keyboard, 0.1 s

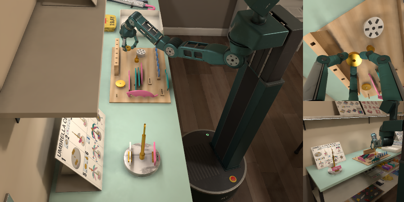R -68 1086 1485, -1 100 0, 60 1 -80, 34, tips 0 -24 152, 22 13 152, -23 13 152. Base. Camera 1183, 5 72 69, 100 -7 0

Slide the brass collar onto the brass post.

> r14 w1 x14
